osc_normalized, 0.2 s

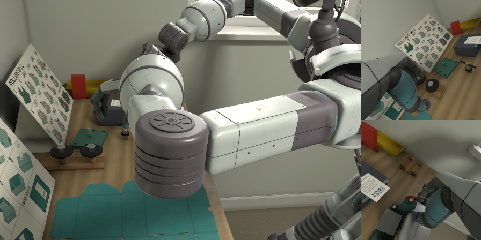R 626 -323 139, -3 12 -99, 32 -94 -13, 22, tips 21 36 153, 34 78 155, 9 79 154. L 679 78 202, 13 -3 -99, -96 25 -13, 61, tips 22 -17 153, 33 -99 155, 9 -99 154. Base. Camera 295 1070 758, 16 -87 -47, -98 -21 5

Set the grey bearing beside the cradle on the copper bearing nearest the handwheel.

[0.001, 0.000, 0.007, 0.000, 0.000, 0.000, 0.61, 0.000, -0.039, 0.007, -0.001, 0.026, 0.006, 0.002, 0.019, 0.006, 0.000, 0.000, 0.000, 0.000, 0.000, 0.000, -0.02, 0.000, 0.000, 0.000, 0.000, 0.000, 0.000, 0.000, 0.000, 0.000, 0.000, 0.000, 0.000]
